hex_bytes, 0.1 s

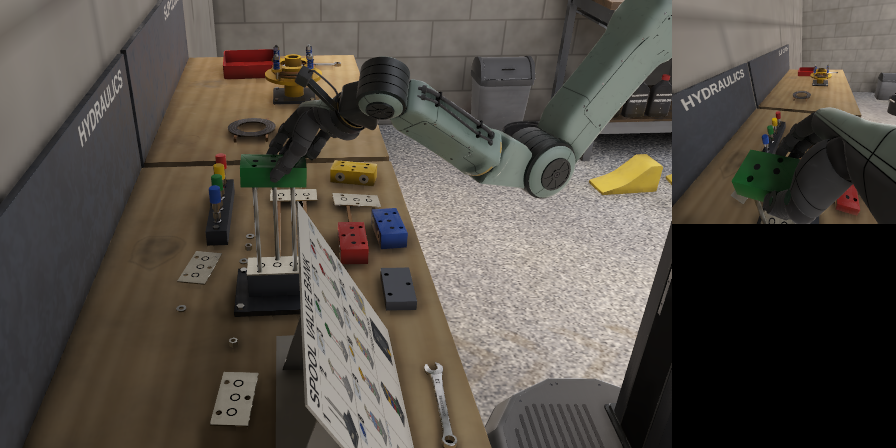R -94 464 1007, -62 79 -3, -4 0 100, 49, tips 20 20 149, 31 88 150, 8 89 151, -13 52 68. Base. Camera 733, 0 50 87, 100 -1 0

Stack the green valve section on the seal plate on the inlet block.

7F87F580B800800800B39800800800800800800800800800800800800800800800
